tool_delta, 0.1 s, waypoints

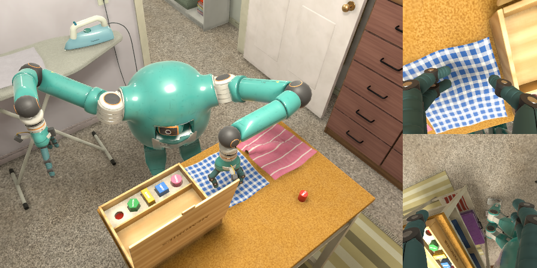R -539 962 754, 4 99 -10, -28 10 95, 126, tips 0 -75 146, 12 74 147, -12 74 147. L 89 1043 702, 1 100 -7, -98 -1 -21, 58, tips 0 38 145, 12 -37 147, -12 -37 146. Base. Camera 1136, 0 74 67, 100 0 0

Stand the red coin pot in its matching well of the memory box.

R500500500500500500500 L507472500500501506501t500500500i500500500m500500500 B500500500
